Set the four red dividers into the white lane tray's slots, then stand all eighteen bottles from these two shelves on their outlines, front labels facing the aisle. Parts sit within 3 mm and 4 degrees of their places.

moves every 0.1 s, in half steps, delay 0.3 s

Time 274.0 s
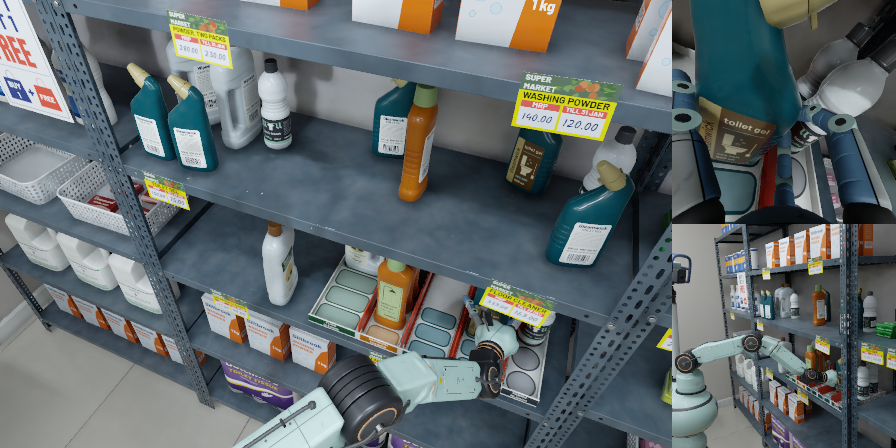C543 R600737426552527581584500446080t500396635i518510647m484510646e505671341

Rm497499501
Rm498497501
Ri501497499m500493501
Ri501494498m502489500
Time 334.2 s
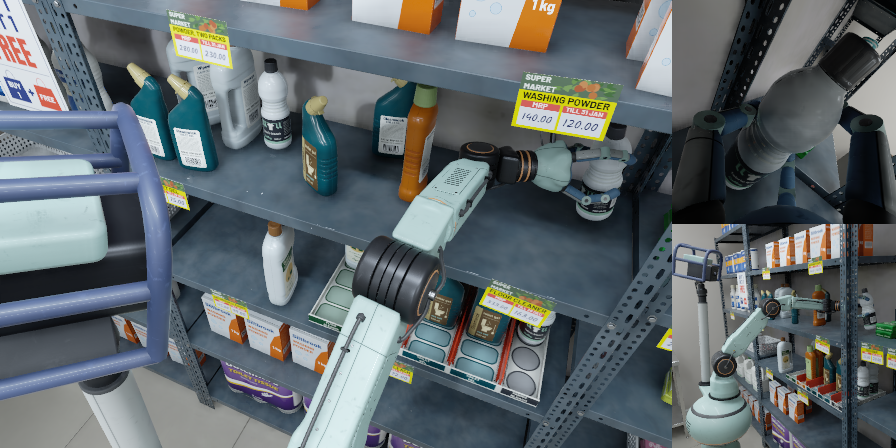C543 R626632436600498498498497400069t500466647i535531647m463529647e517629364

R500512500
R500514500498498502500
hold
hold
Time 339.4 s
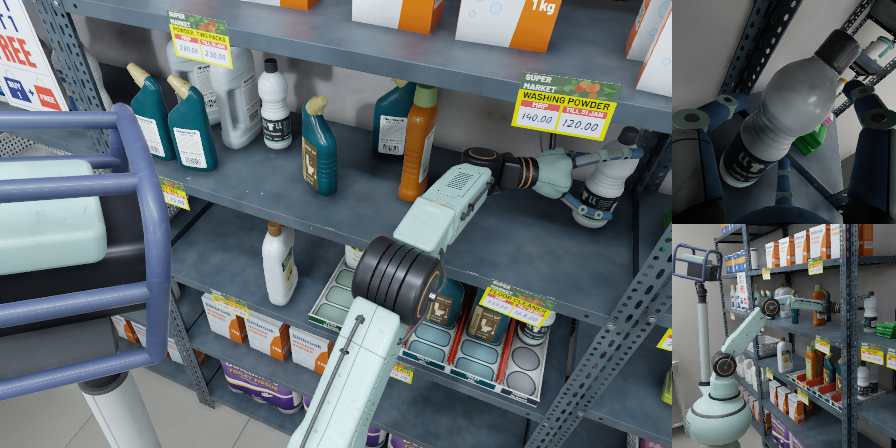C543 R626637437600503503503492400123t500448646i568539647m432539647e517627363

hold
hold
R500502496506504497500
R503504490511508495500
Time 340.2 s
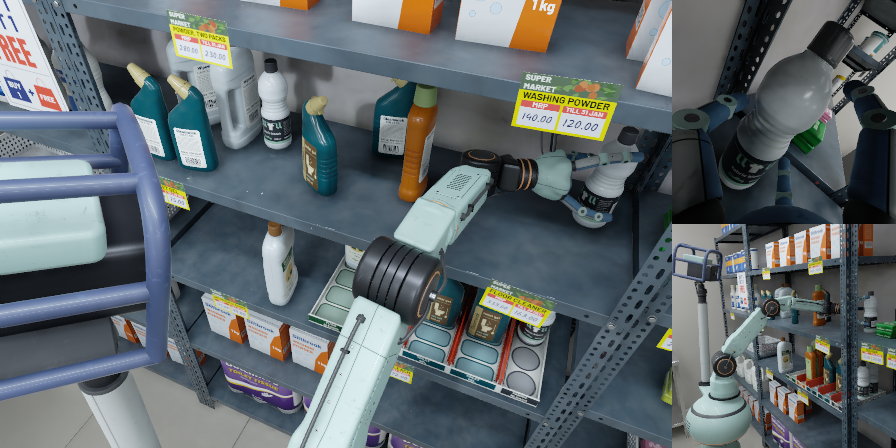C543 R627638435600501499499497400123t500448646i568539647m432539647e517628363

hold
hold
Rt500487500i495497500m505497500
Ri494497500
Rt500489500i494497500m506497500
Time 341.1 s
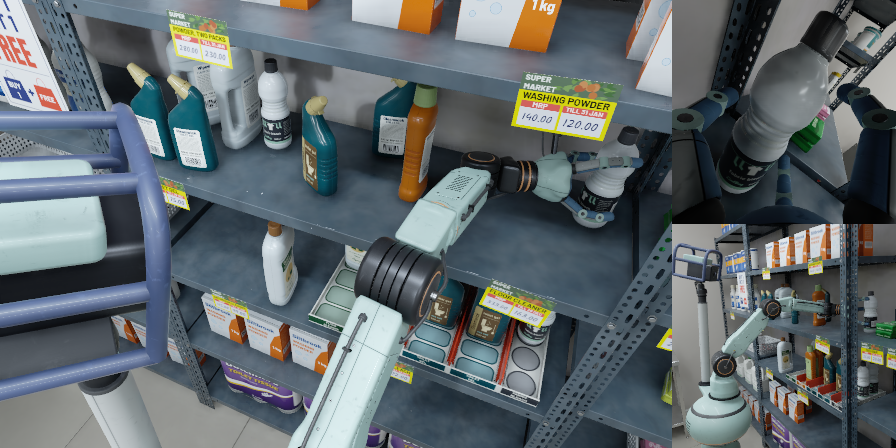C543 R627638434600499496496500400122t500436646i562536647m438536647e518630364

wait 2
Rt500519500i484490500m516491500
Rt500530501i481489501m519489501
Rt500529500i482489500m518490500
Rt500522498i490494499m511494499
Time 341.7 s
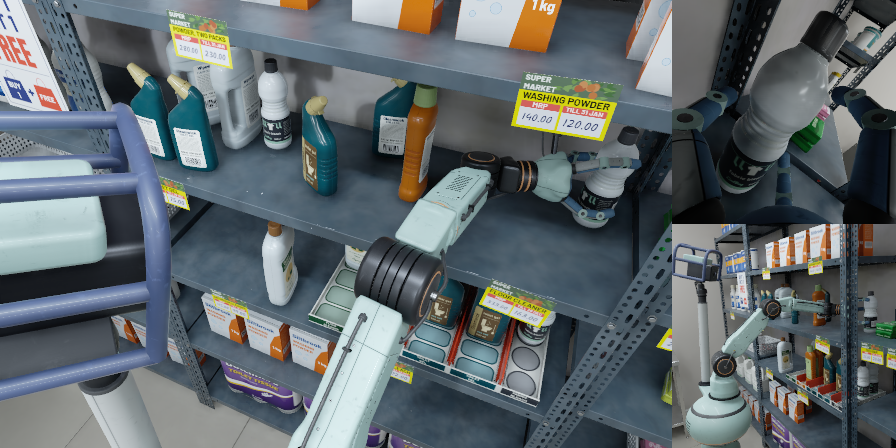C543 R627638434600499496496500400114t500435647i557533647m443532647e518630364

Rt500529494i487490498m515489497
Rt500530492
Rt500532491m512488498
Rt500532489i489487498m510488498
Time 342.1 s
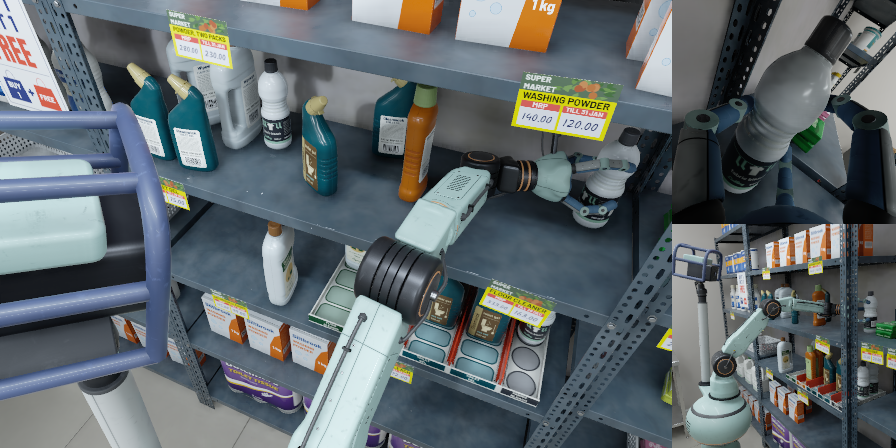C543 R627638435600499496496500400080t500456649i542527647m458527647e518630364

Rt500532489i490487498m509487498
Ri491486499m508487499
hold
hold
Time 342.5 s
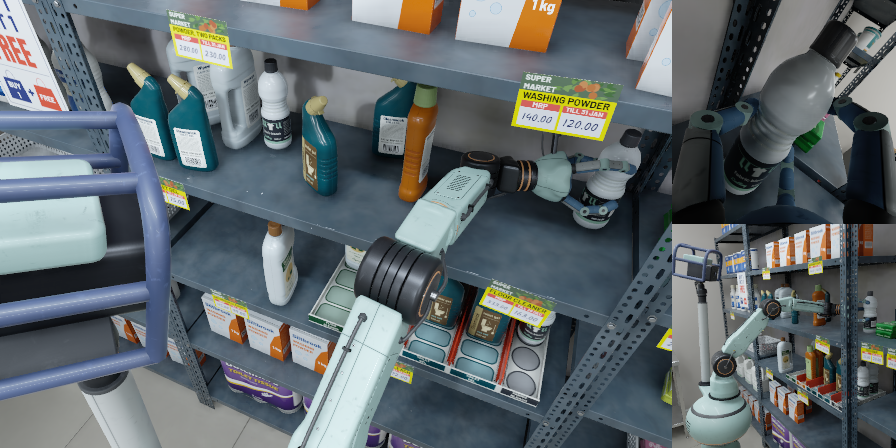C543 R627638435600499496496500400077t500462648i541530647m460530647e518630364

R500498500
R500494500
R500488502498500500500
R498480502496500498500
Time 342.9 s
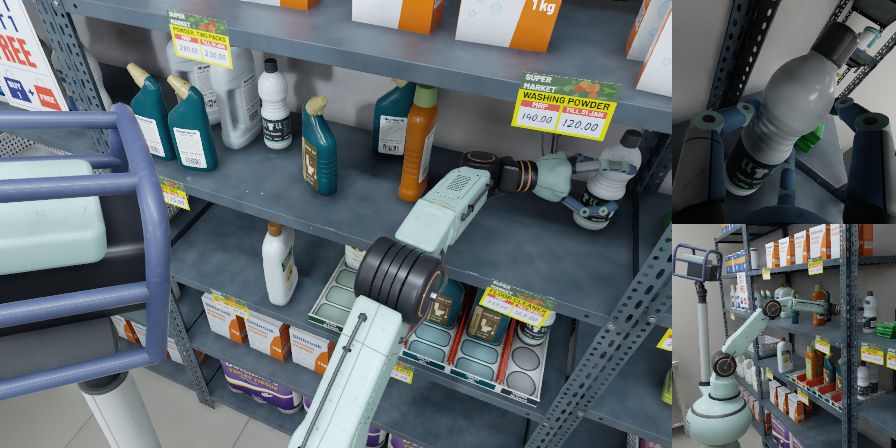C543 R627638435600499496496500400078t500463648i542532647m460531647e518630364

R496472504
R496470504496500498500
R496480502
hold
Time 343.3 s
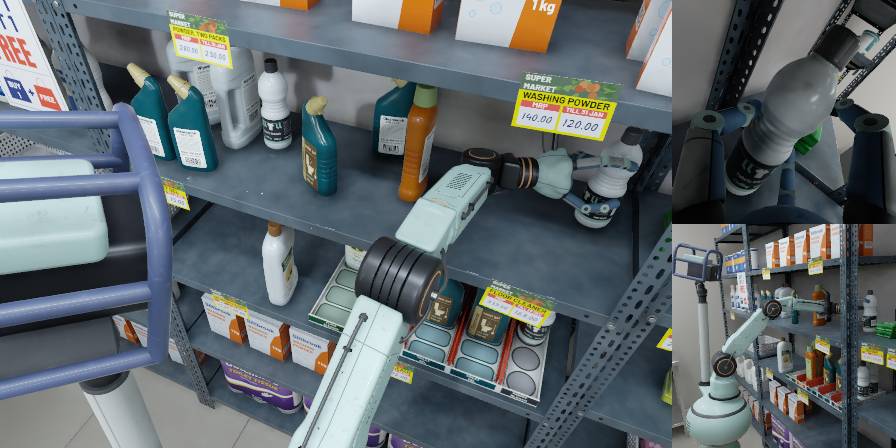C543 R627635435600498496496498400078t500464648i541533647m459532647e518630365

R500496500
hold
hold
hold
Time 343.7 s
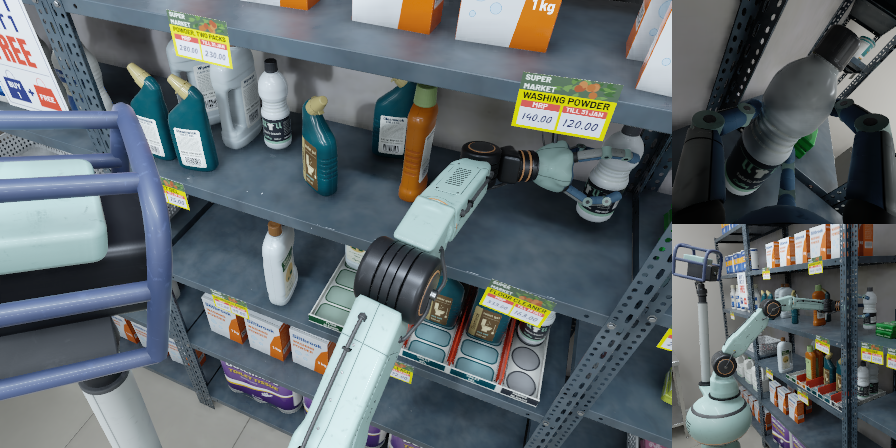C543 R626632436600498496496496400078t500464648i541533647m459532647e518630365

hold
R498498498
R496498498
hold
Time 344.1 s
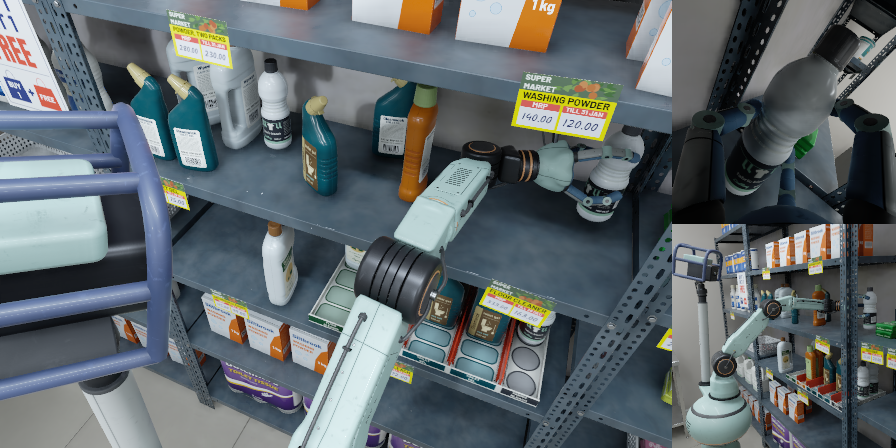C543 R627632436600497496496496400078t500464648i541533647m459532647e518630365

hold
hold
R488496479500498498500
R475496453
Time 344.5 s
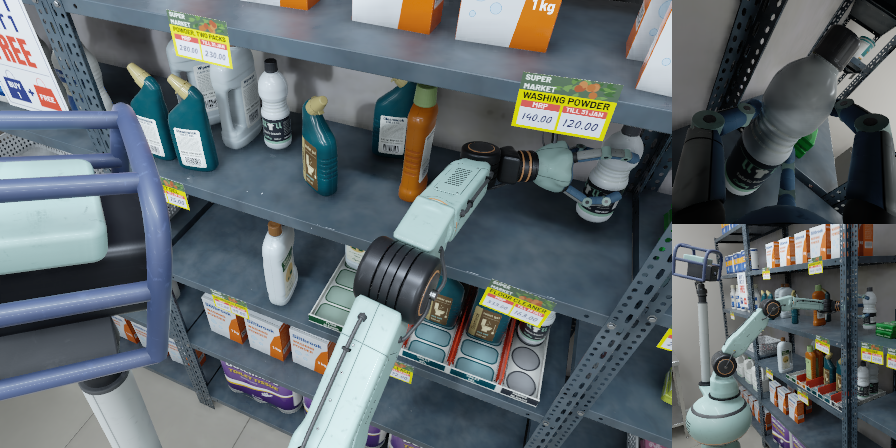C543 R626632435600497496496496400078t500464648i541533647m459532647e518630365

R460496427500496500500
R451498412500494500500
R448496406500494500500
R446496404500494502500
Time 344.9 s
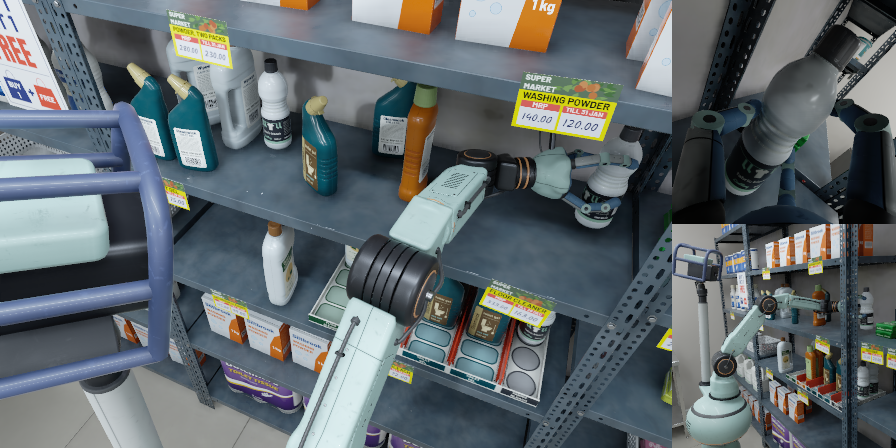C543 R623632429600496498497496400078t500464648i541533647m459532647e515624360

R448498402502494502500
R450498402502496502500
R450498402500496500500
R453500400500494500500
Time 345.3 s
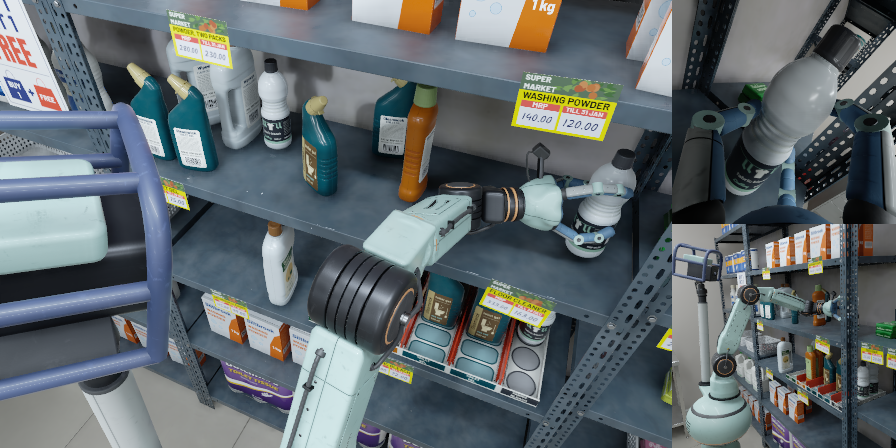C543 R611632409600497504504496400078t500464648i541533647m459532647e504609341

R461504399500494502500
R470510404500494502500
R485522416500494500500
R500534430500494500500
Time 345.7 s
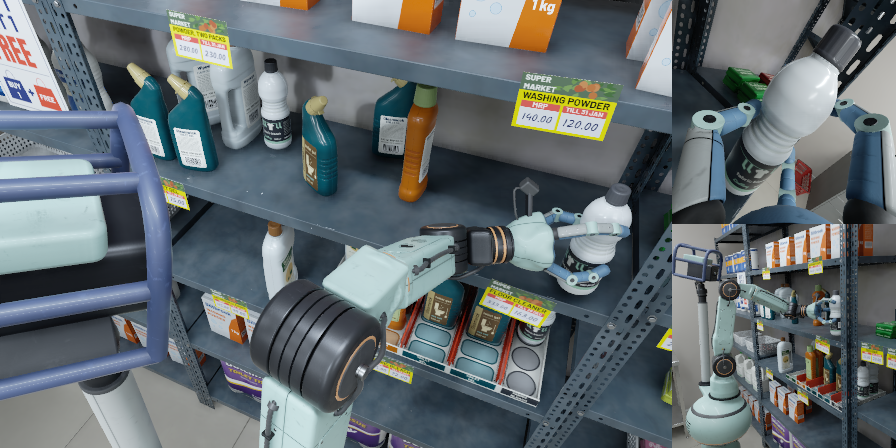C543 R600633387600497509509497400078t500464648i541533647m458532647e491602320

R516550443498492500500
R532560451498488500500
R541560458500486500500
R544554463500484500500
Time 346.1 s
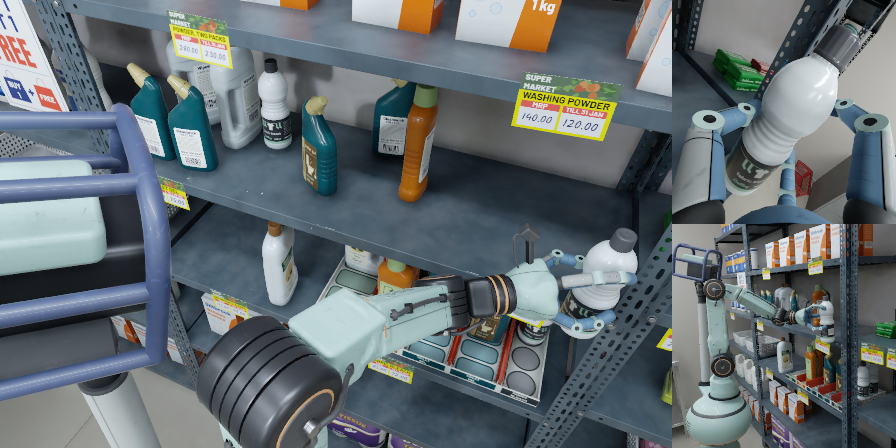C543 R597640370599497515515496401078t500465648i541533647m458532647e481600308

R544548467500480500500
R543548471500478500500
R541558476500474500500
R538568480500468500500
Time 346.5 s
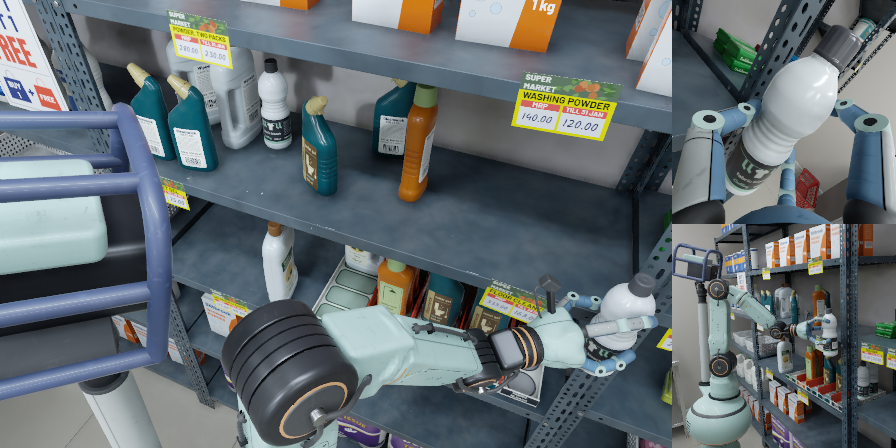C543 R606653361596497527527495404078t500465648i541533647m458532647e485600312

R528584487500466500500
R513596493500466500500
R496602500500466500500
R483602504500468498500
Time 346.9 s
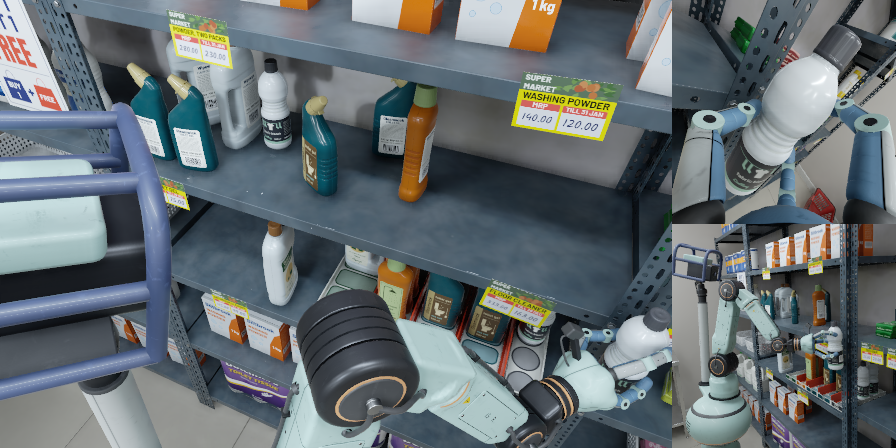C543 R614667357588498547547495412078t500465647i541533647m458532647e501602317

R473602511500472498500
R466598516498474500500
R458594520498476500500
R449588521500480500500
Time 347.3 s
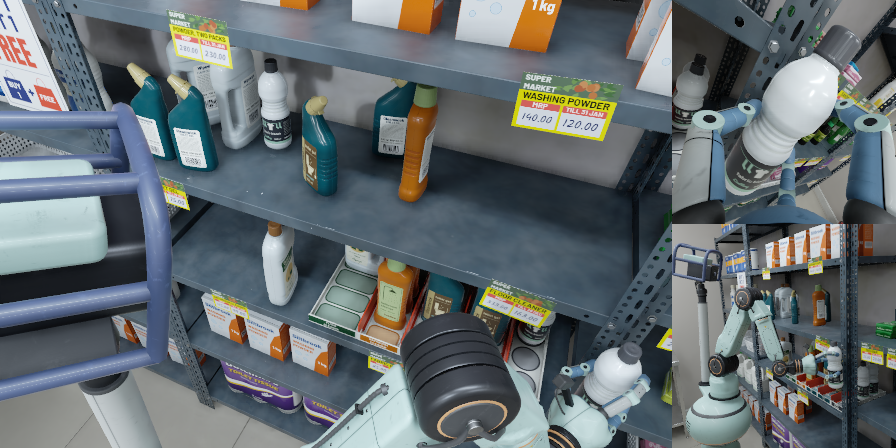C543 R612691357574497567567495426078t500465647i541533647m458532647e527612317

R442580520500484500500
R438568517500488500500
R448548512500492500500
R461530508498494500500
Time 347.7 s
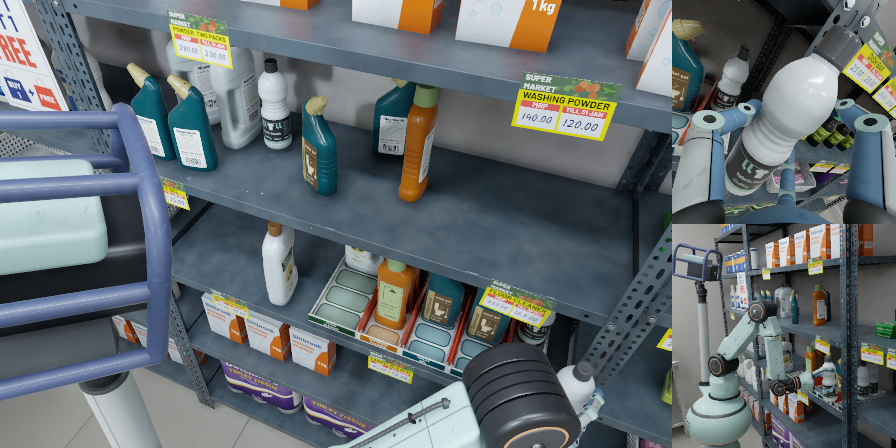C543 R604709361563497578577495437078t500465647i541533647m458532647e546626317

R480514502
R494502499
hold
hold
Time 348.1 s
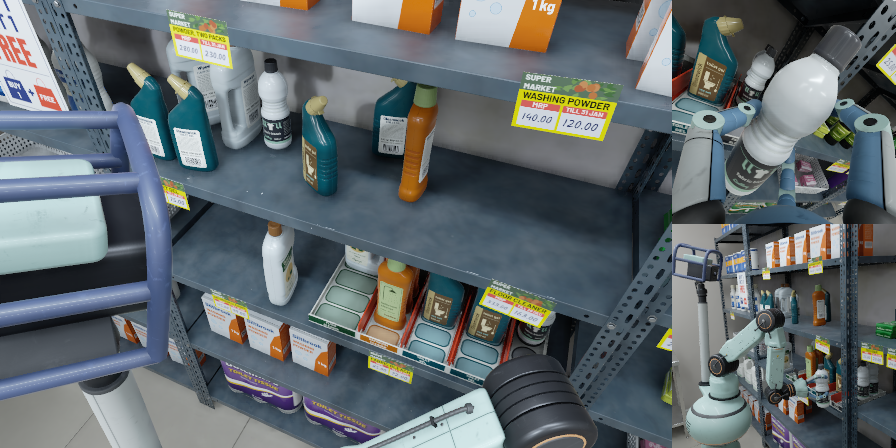C543 R592721364557498582582494443078t500465647i541533647m458532647e555636320

B496500500
B484500500
B469500500
B456500500
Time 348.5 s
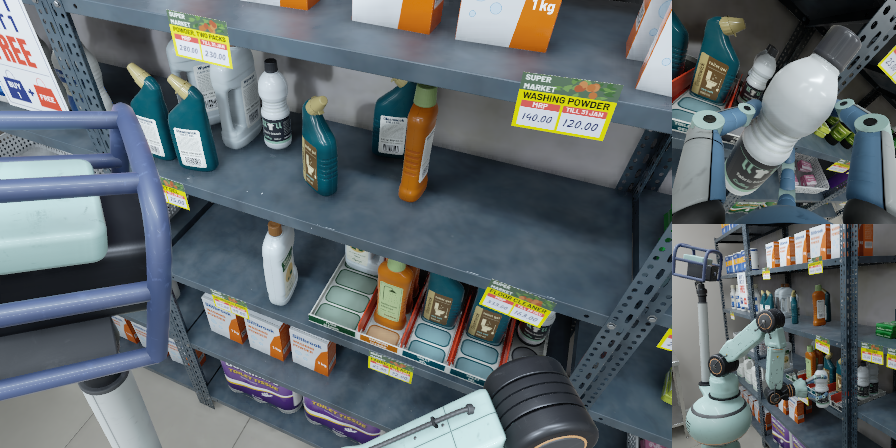C543 R592721364557498582582494443078t500465647i541533647m458532647e556636320

B448500500
B447500500
B452500500
B463500500
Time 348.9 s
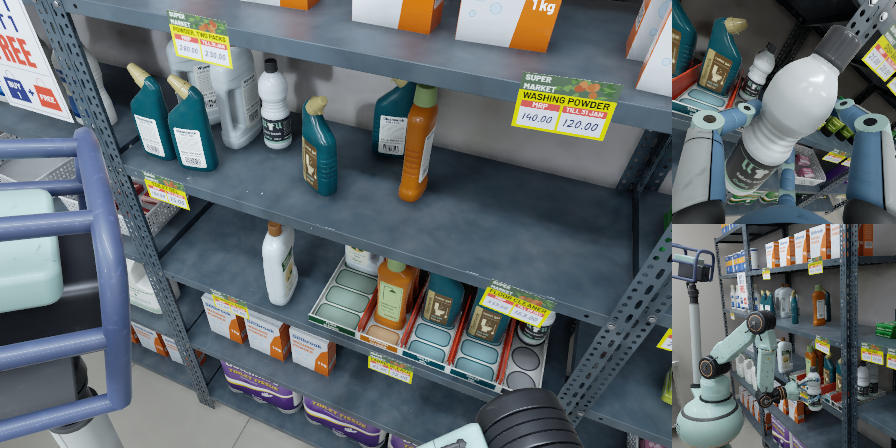C543 R586721351557498582582494443078t500465647i541533647m458532647e551637309

B478500500
hold
R503502508500500500500
hold
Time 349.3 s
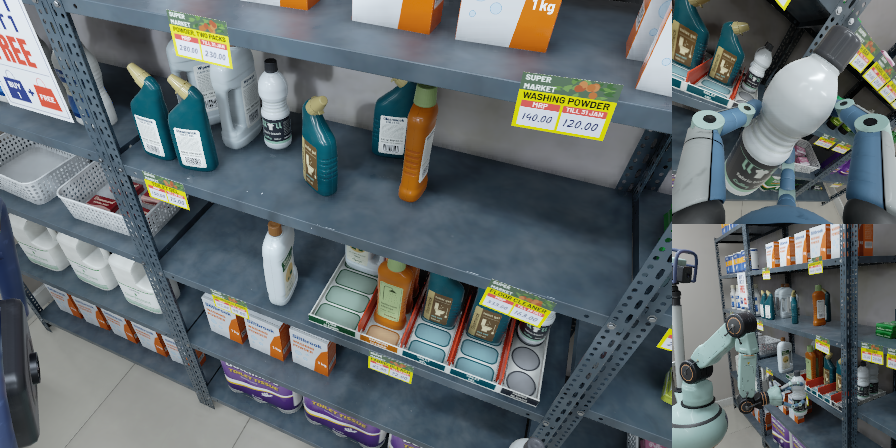C543 R578721334557497582582494443078t500465647i541533647m458532647e542636289

hold
hold
R498496498
hold
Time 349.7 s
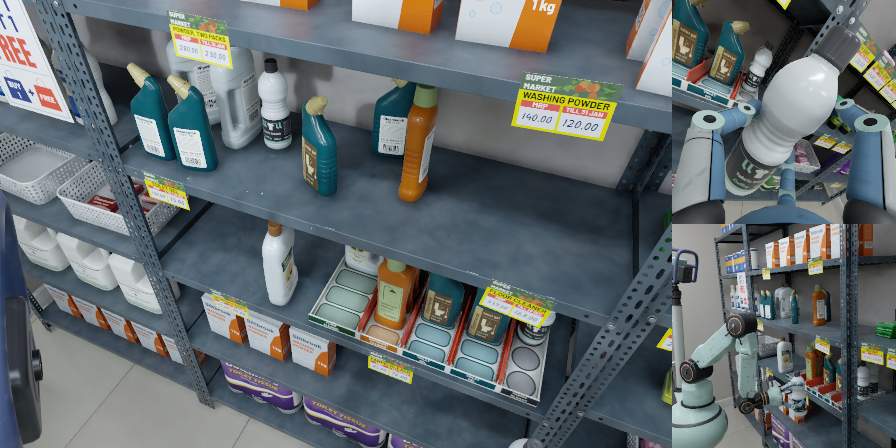C543 R578721334557498582582494443078t500465647i541533647m458532647e542637288

hold
hold
R508498519
R520498542
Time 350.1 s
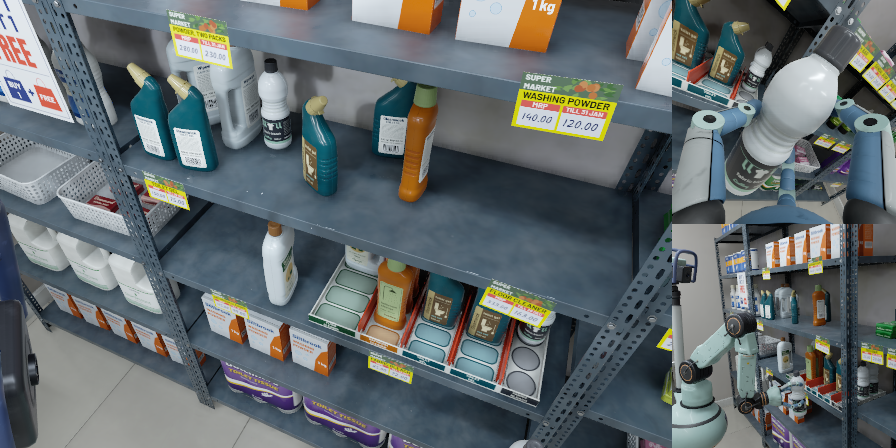C543 R578721333557497582582494443078t500465647i541533647m458532647e541637288

R529498568
R535498582
R537498589
R536498592
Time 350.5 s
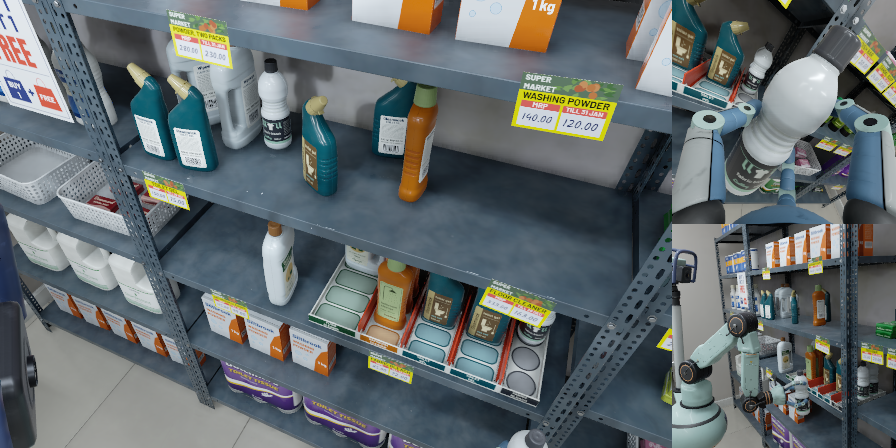C543 R581721339557497582582494443078t500465647i541533647m458532647e541637292

R534496594
R534496594
R536496594
R536496592
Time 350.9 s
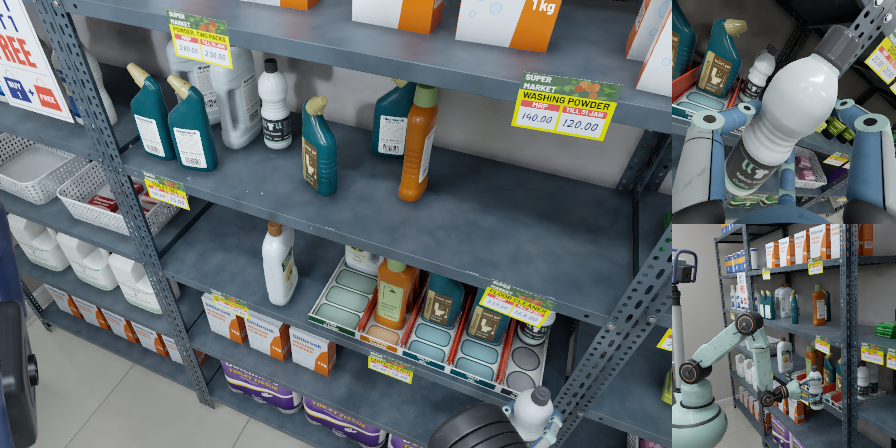C543 R589721359557497582582494443078t500465647i541533647m458532647e537638305

R535494584
R532496572
R531496564
R531498562
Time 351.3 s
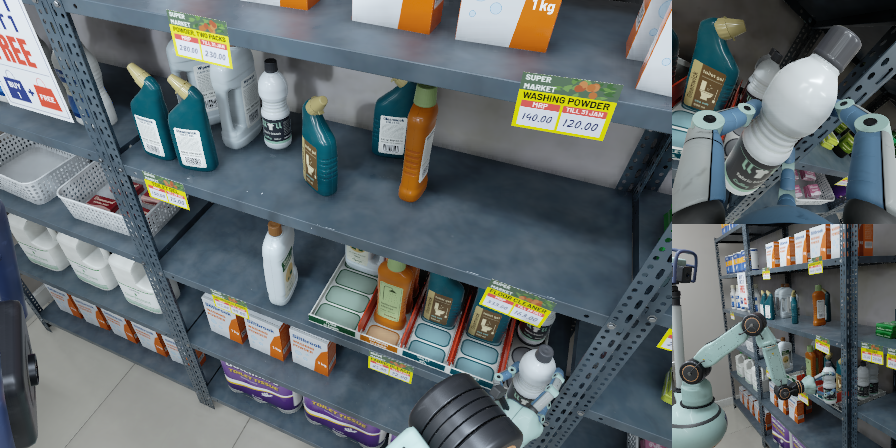C543 R596721377557497582582494443078t500465647i541533647m458532647e534641316

R532502560
R532508558
R530522556
R527532551
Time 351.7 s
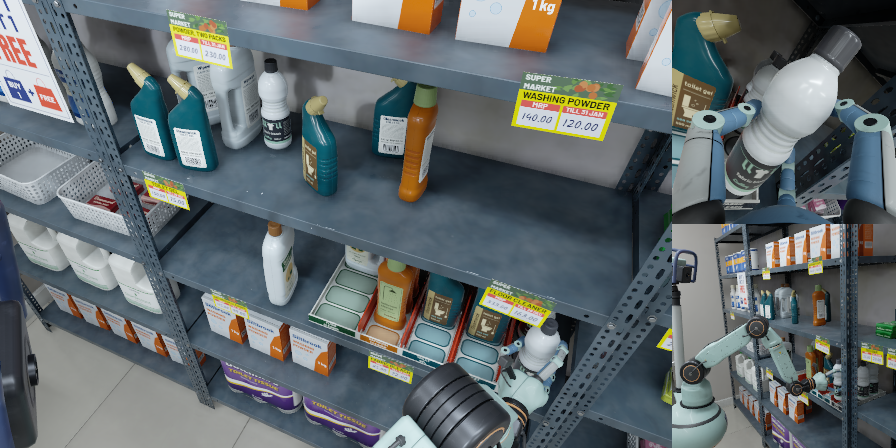C543 R604721394557497582582494443078t500465647i541533647m458532647e533645322

R520532542
R515522530
R508510515
hold
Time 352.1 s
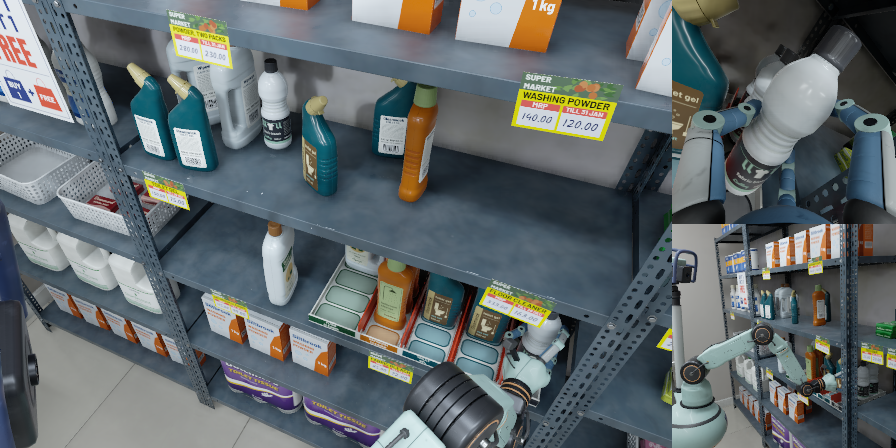C543 R611727407557497582582494443078t500465647i541533647m458532647e535655328

hold
hold
hold
hold
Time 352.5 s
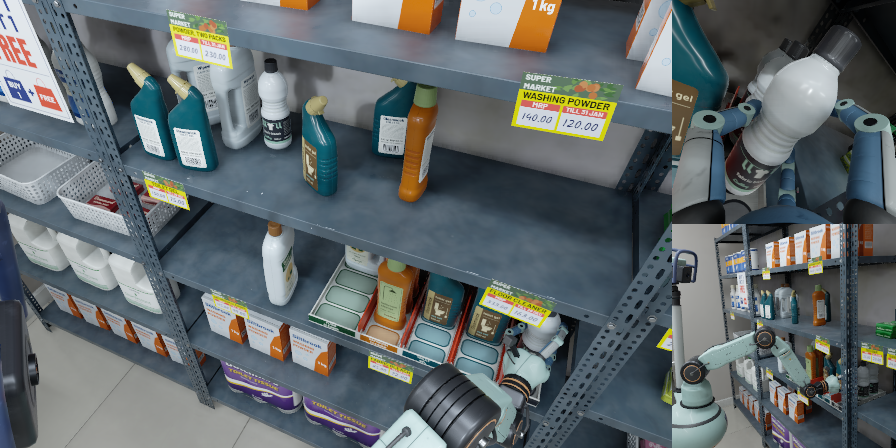C543 R612729409557497582582494443078t500465647i541533647m458532647e536660330

hold
hold
hold
R500496500
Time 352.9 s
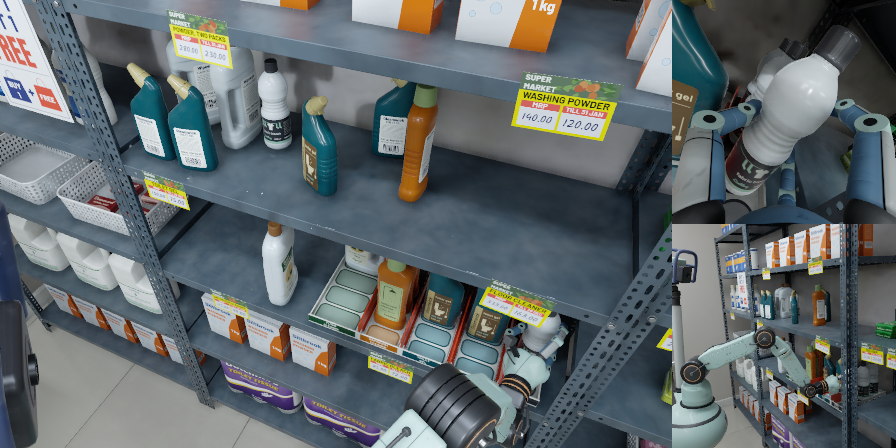C543 R612729409557497582582494443078t500465647i541533647m458532647e536660330

hold
hold
R500498500
hold
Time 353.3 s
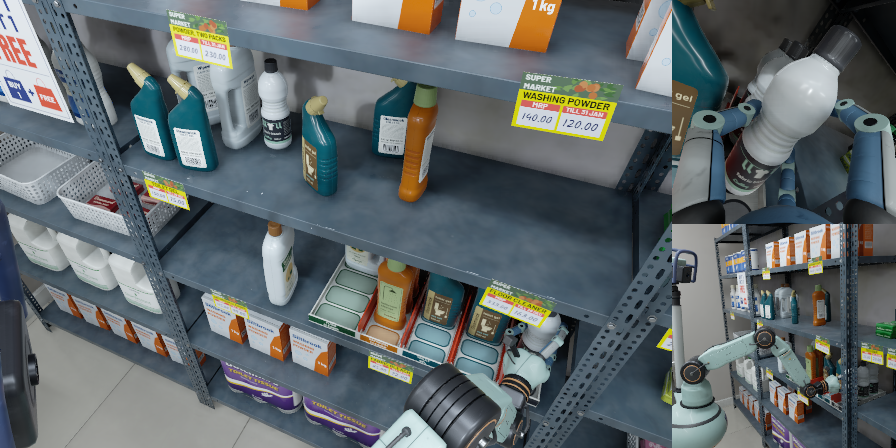C543 R612729409557497582582494443078t500465647i541533647m458532647e536659330

hold
R501502506
R503508510500500502500
R501512510
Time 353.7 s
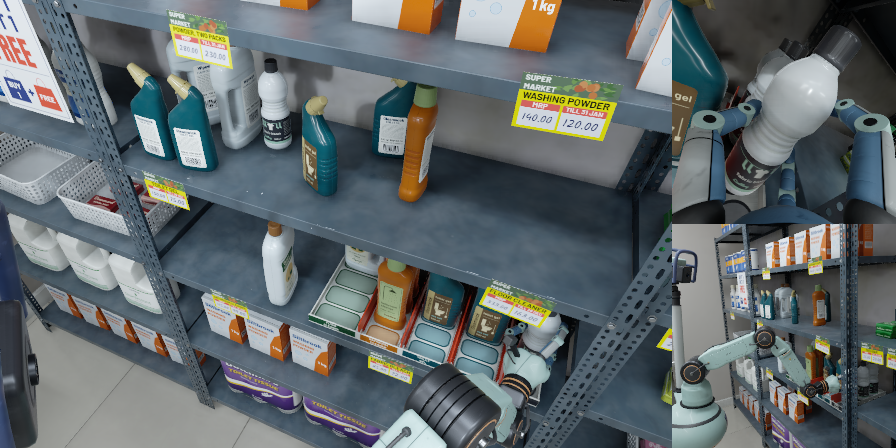C543 R612729410557497582582494443078t500465647i541533647m458532647e536660330

R501510506
R502506502
hold
hold
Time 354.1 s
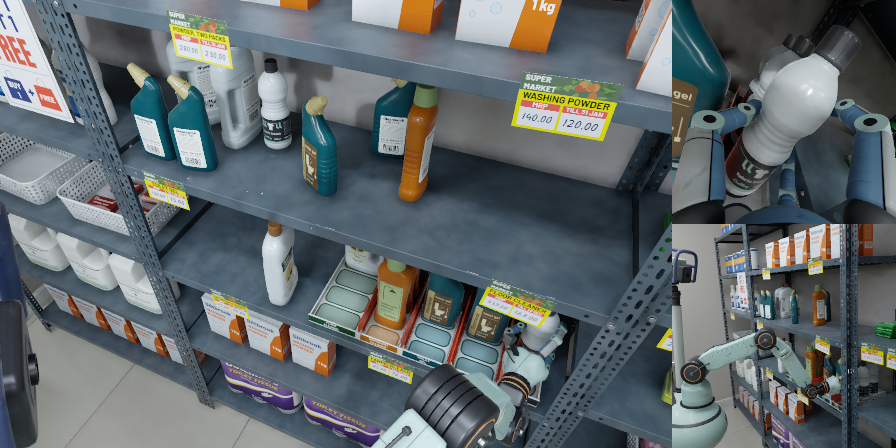C543 R613731412557498582582495443078t500465647i541533647m458532647e536662331

hold
Rt500478499i512507500m488507500
Rt500474499i510506501m490506501
Rt500471499i512507500m489507500
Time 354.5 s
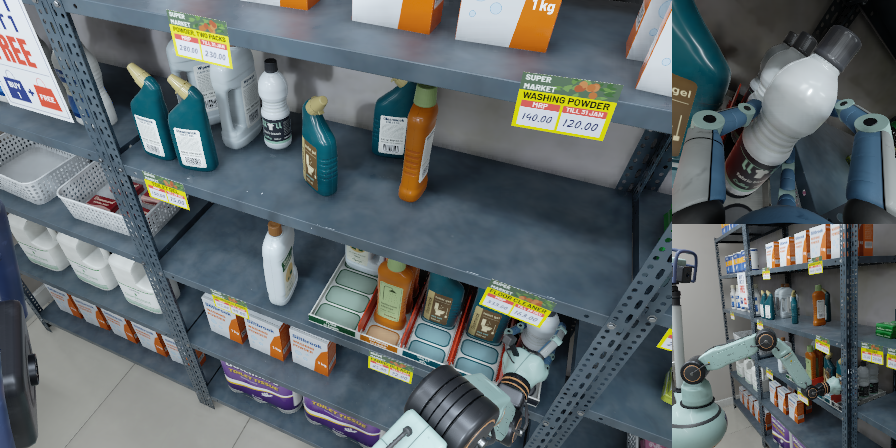C543 R613732412557498582582495443078t500465647i541533647m458532647e536663331

Rt500483498i510503500m491504500
Rt500501499i510500500m491500500
Rt500510500i509498500m491499500
R498502500t500511501i509499500m492500500
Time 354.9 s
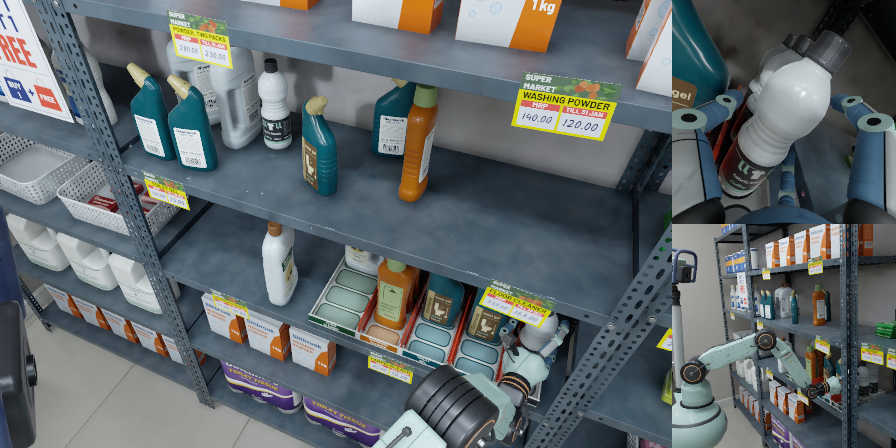C543 R613731412557498582582495443107t500441647i550539648m449537648e536662331

Ri508500500m493501500
Ri507501499m493502499
Rt500501500i507503499m493502499
Rt500501500m495502499
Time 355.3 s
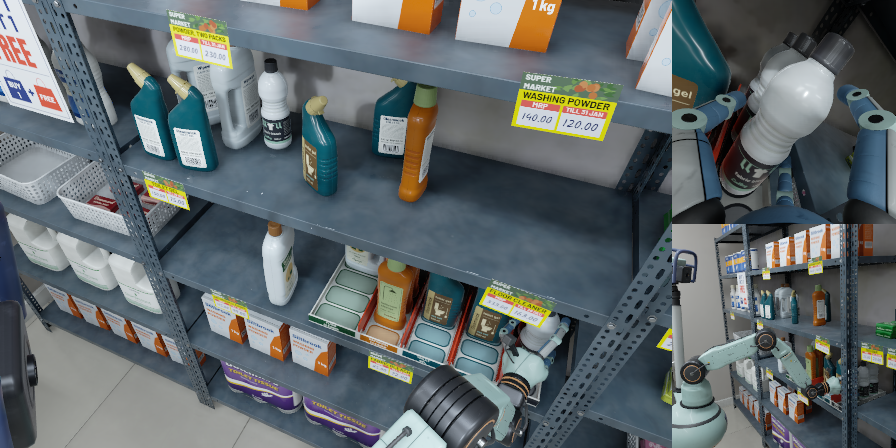C543 R613732412557498582582495443118t500446647i563538648m437538648e536663331

hold
Rt500501500
Rt500502500
Rt500502499
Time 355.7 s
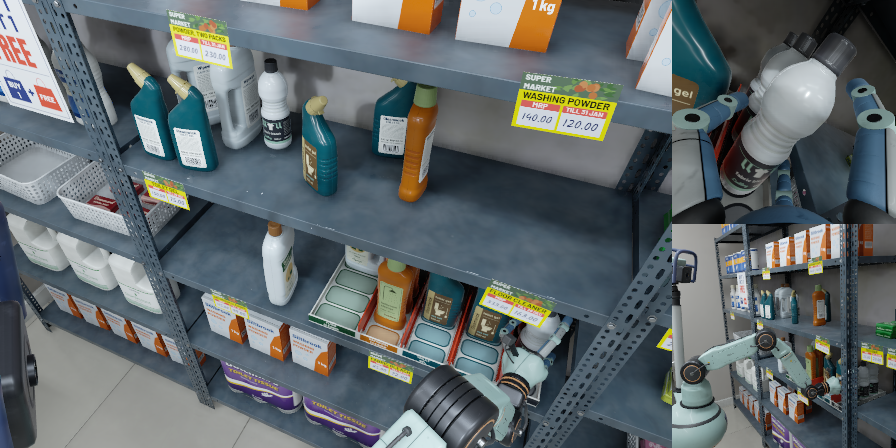C543 R613732412557498582582495443128t500448647i571541647m429541647e536663331

Rt500502499
hold
hold
hold
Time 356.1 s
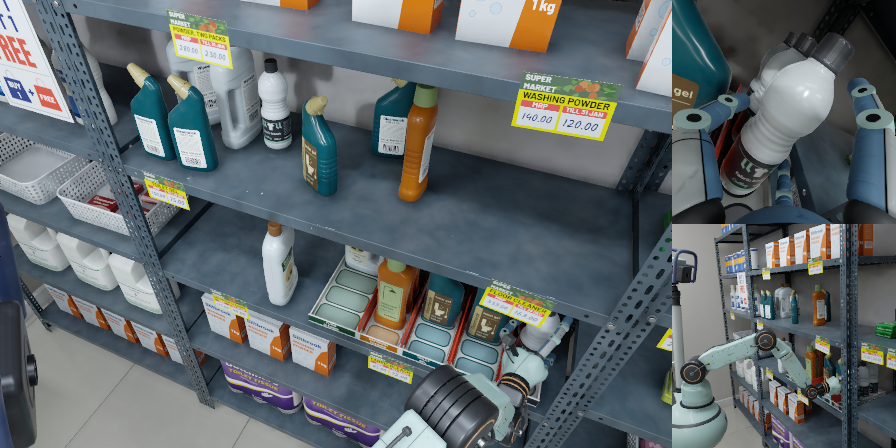C543 R613732412557498582582495443127t500450646i571541647m429541647e536663331

R490500481
R474500459
R458498443498500502500
R444498438496502504500
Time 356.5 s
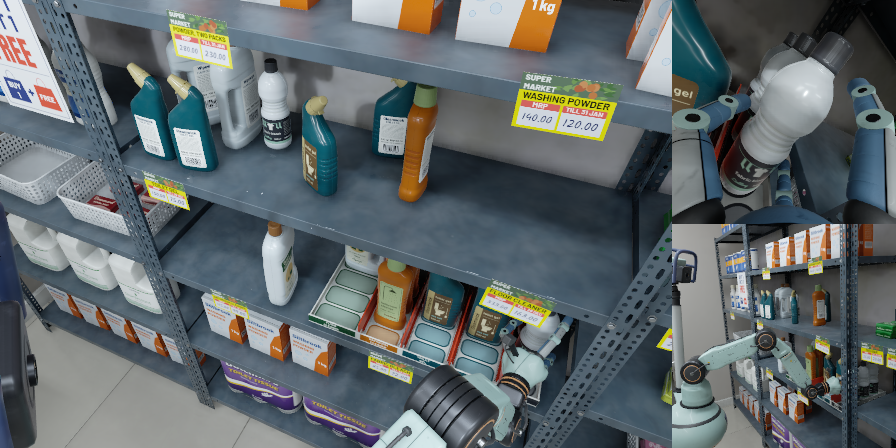C543 R612732411557498582582495443127t500450646i571541647m429541647e536663331

R430500442493506507500
R423502449491508511500
R414504454491510511500
R414504458491512511500
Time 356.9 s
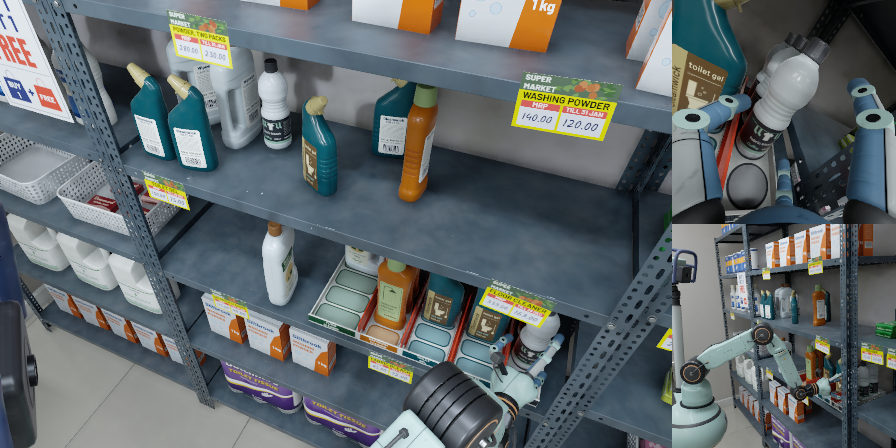C543 R602732399559501581581495442127t500450646i571541647m429541647e535655328

R412504460491514513500
R414504462491514513500
R415504465491512511500
R425504468491512509500
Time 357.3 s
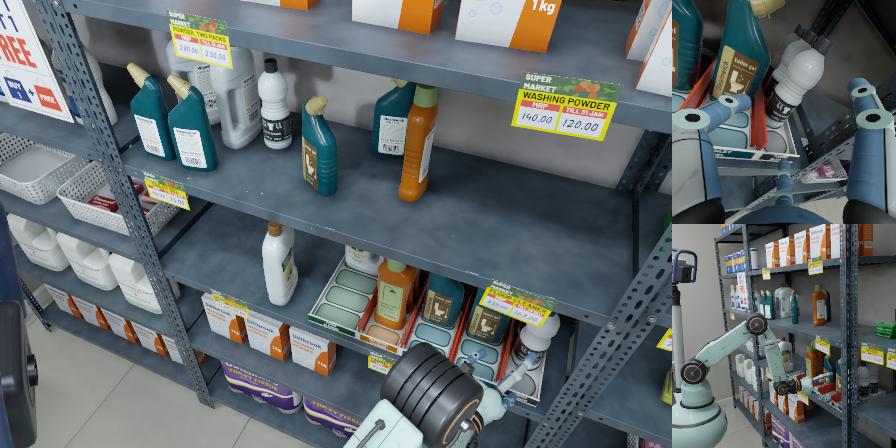C543 R584733388564512576576498435127t500450646i571541647m429541647e526643328

R442502476493510509500
R462502484497506506500
R481502492
R494500497500500502500
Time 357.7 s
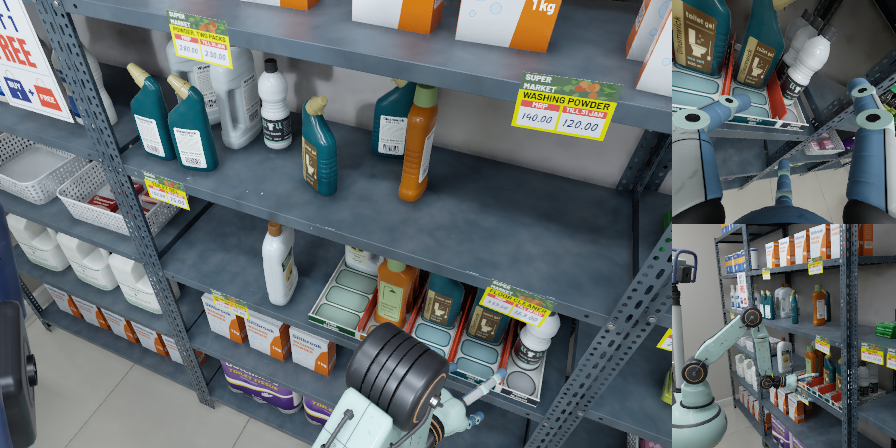C543 R566734381569522568570500429127t500450646i571541647m429541647e515635331

hold
R500500500
hold
hold
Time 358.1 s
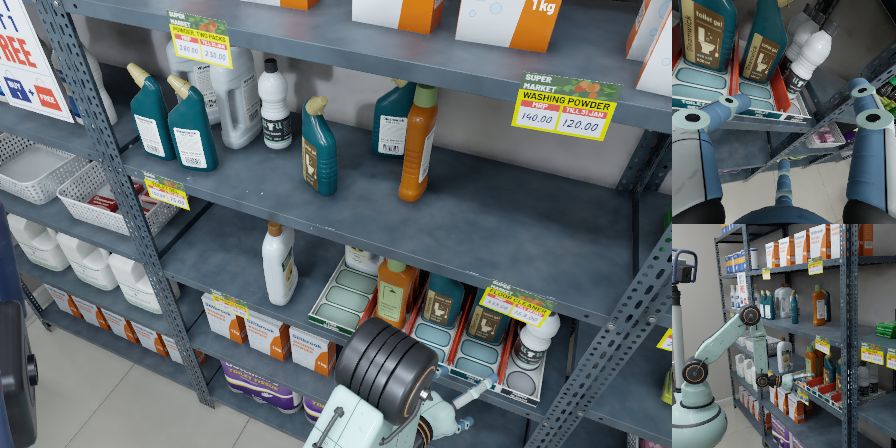C543 R563734379570524567569501428127t500450646i571541647m429541647e512633332

R502502502
hold
hold
hold
Rt500488503i497498500m505497501
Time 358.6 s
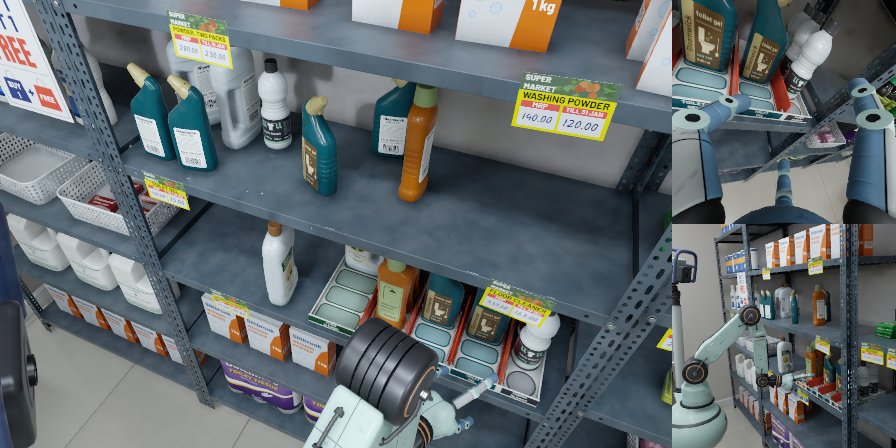C543 R563735379570525567569501428127t500450646i571541647m429541647e512633332

Ri483490506m520489506
Rt500488502i479488506m521488506
Rt500489500i479488505m521488504
Rt500488499i481489502m518489501
Rt500489499i486492500m514492500
Rt500492499i489493499m512493499
